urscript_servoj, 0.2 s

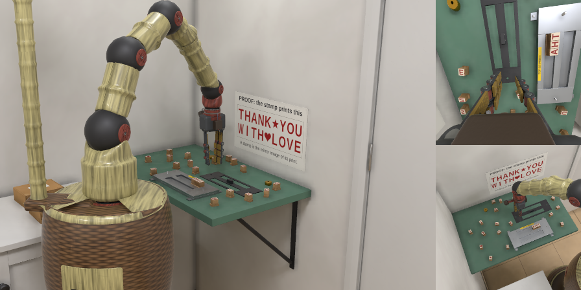R joints 24 26 27 83 -1 42 119, 601 -257 75, 1 -1 -100, -61 79 -1, 34. Torso joints 257. Camera -1448 -416 723, 96 7 -28, 7 -100 1
servoj([0.4196, 0.4586, 0.4723, 1.4562, -0.0150, 0.7382, 2.0751])
rq_move(189)
set_torso([0.257])

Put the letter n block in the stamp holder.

servoj([0.4178, 0.5893, 0.4130, 1.2949, -0.0238, 0.8068, 2.0997])
